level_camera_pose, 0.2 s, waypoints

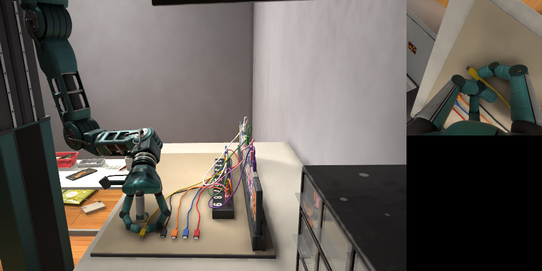R -155 422 653, 1 89 -45, -1 45 89, 24, tips 0 29 106, 14 8 136, -14 8 136. Base. Camera 436, -1 27 96, 100 3 0
R461605413501589455499545589024t500500500i500500500m500500500 B500500500

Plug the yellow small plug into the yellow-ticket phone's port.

R462598415501589455499545589009i480488482m520488482
